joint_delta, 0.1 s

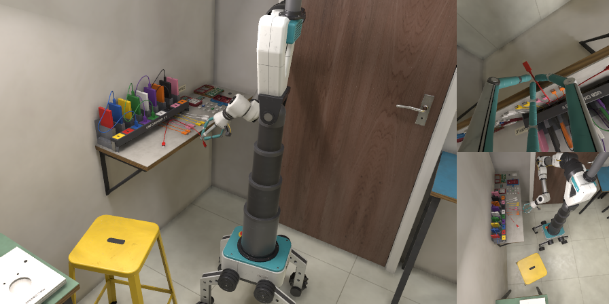R joints 19 53 -94 118 -24 -75 81, 372 -210 803, 63 -13 -77, 75 35 56, 9, tips 0 -11 200, 10 6 199, -9 5 199. Torso joints 521. Base. Camera -278 1327 1737, 27 -81 -52, -94 -34 4

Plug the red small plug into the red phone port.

R500500500500500500500509t500496500i503502500m495503500 B500500500
